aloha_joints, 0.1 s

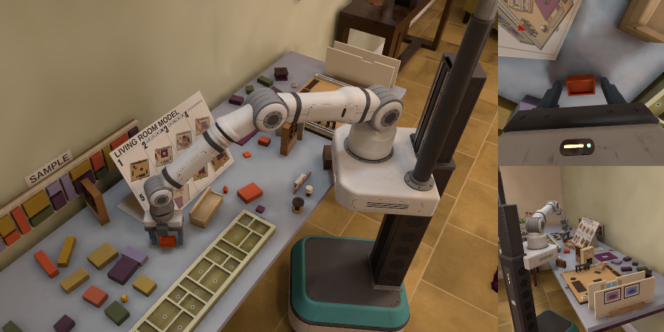R joints -27 71 56 0 53 -68, 690 326 3, 0 0 -100, -100 -10 0, 72. Torso joints 572. Base. Camera 382 1147 1102, 5 -73 -68, -100 -8 1
[-0.478, 1.242, 0.970, -0.003, 0.933, -1.187, 0.66, 0.572, 0.000, 0.000, 0.000]

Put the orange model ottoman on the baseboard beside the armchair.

[-0.478, 1.244, 0.967, -0.003, 0.934, -1.187, 0.40, 0.572, 0.000, 0.000, 0.000]
